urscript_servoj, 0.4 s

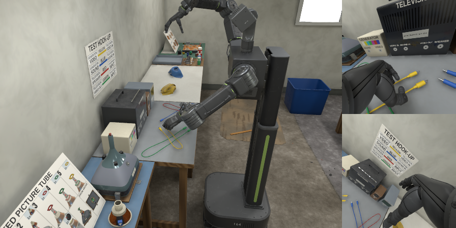R joints -11 141 44 100 120 -71 43, 466 -207 593, 0 0 -100, 100 0 0, 81, tips 13 -10 103, 18 89 104, 3 90 105, -11 90 102, -24 88 86. L joints 56 25 -102 103 5 -77 142, 477 14 43, 25 -40 -88, -84 -54 0, 10, tips 14 -23 90, 15 -54 92, 5 -37 62, -8 -34 55, -18 -33 50. Torso joints 741. Base. Camera 255 1407 911, 13 -87 -48, -99 -14 -1
servoj([-0.1923, 2.4555, 0.7677, 1.7461, 2.0868, -1.2377, 0.7444]) # right
rq_move(0) # right
set_thumb([0.013, -0.010, 0.103]) # right
set_index([0.018, 0.089, 0.104]) # right
set_middle([0.003, 0.090, 0.105]) # right
set_ring([-0.011, 0.090, 0.102]) # right
set_little([-0.024, 0.088, 0.086]) # right
servoj([0.9715, 0.4394, -1.7806, 1.8021, 0.0906, -1.3425, 2.4735]) # left
rq_move(223) # left
set_thumb([0.014, -0.023, 0.090]) # left
set_index([0.015, -0.054, 0.092]) # left
set_middle([0.005, -0.037, 0.062]) # left
set_ring([-0.008, -0.034, 0.055]) # left
set_little([-0.018, -0.033, 0.050]) # left
set_torso([0.741])
set_base([0.000, 0.000, 0.0000])

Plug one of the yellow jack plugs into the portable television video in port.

servoj([0.9518, 0.3789, -1.7686, 1.7354, 0.0924, -1.3537, 2.4804]) # left
rq_move(231) # left
set_thumb([0.015, -0.025, 0.091]) # left
set_index([0.015, -0.053, 0.092]) # left
set_ring([-0.008, -0.034, 0.054]) # left
set_base([0.000, 0.000, -0.0002])
